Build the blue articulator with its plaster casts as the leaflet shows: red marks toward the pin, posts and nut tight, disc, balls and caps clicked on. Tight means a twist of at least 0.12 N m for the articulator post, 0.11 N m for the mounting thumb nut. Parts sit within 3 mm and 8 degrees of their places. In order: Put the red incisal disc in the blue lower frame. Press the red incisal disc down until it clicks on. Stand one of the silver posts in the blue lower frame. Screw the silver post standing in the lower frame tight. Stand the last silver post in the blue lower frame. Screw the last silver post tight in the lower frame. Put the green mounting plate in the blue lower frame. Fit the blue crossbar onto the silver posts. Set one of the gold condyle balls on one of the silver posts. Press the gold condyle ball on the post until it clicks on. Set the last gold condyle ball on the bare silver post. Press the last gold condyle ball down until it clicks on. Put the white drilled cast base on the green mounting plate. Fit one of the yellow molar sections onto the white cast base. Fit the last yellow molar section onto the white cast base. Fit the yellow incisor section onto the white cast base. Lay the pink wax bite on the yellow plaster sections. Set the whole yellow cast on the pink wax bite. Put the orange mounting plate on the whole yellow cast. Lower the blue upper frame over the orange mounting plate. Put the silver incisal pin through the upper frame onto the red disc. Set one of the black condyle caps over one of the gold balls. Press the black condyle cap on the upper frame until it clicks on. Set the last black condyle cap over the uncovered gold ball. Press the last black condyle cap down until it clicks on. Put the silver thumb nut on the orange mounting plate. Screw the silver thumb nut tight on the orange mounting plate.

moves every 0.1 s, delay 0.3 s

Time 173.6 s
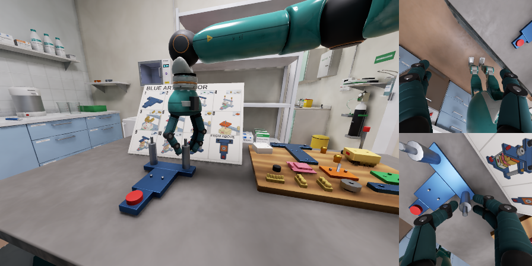C514 R491530335499600501571500570027t500477646i512521647m488521647e565465317 L419491269500600500591500541126t500575645i512426647m488426647e379446207 E476514

R500500500500449500500e500499500
R500500500501449499500
R500500500501449499500
R500501500501449500500
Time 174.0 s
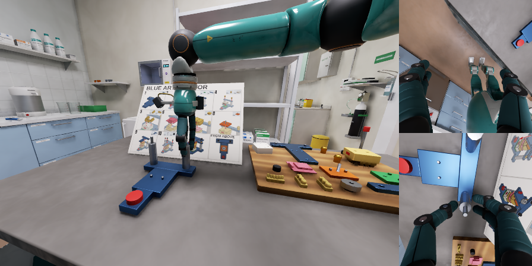C514 R491530335499600502501498600027t500477646i512521647m488521647e565466317 L419491269500600500591500541126t500575645i512426647m488426647e379446207 E476514

R500500500501450500500
R500499500501453499500
R500500500500471499500
R500501500500490500500
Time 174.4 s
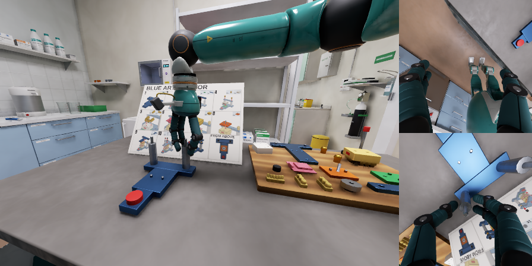C514 R491530335499600502430498572027t500477646i512521647m488521647e565466317 L419491269500600500591500541126t500575645i512426647m488426647e379446207 E476514

hold
hold
R500499500500501500500t500505500i500495500m500495500
R500499500500502500500t500506500i500494500
